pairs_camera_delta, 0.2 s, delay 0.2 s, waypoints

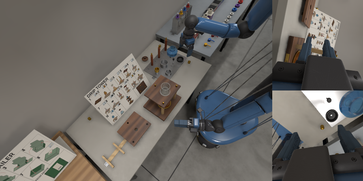R 346 -287 1045, 12 49 86, -35 -79 50, 94. L 240 197 883, -95 -1 30, -25 -49 -83, 30. Base. Camera 988, -12 -49 -86

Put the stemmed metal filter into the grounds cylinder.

R: position x=-32 y=+3 z=+37 rotation rx=+0.0 ry=-0.4 rz=-0.2 grip=-37 | L: position x=+0 y=-1 z=+0 rotation rx=+0.0 ry=+0.4 rz=+0.5 | base forward=+0 left=+0 turn_left=+0.0
